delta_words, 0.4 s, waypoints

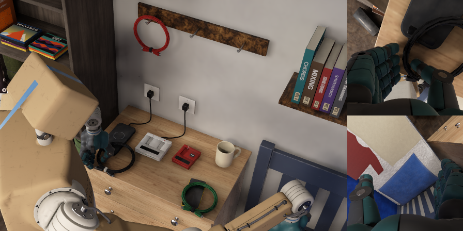R 391 1284 801, 0 100 0, -31 0 95, 156, tips 0 -96 181, 43 93 184, 14 93 184, -14 93 184, -43 93 184. L -277 1514 1383, 0 100 6, 100 0 0, 26, tips 0 27 181, 43 -24 184, 14 -24 184, -14 -24 184, -43 -24 184. Camera 1542, 3 67 74, 100 -4 0

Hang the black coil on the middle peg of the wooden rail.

R right 0 L right 2 down 3 away 1 tipright 1 close 18t500502499i500509499m500509499r500509499l500509499
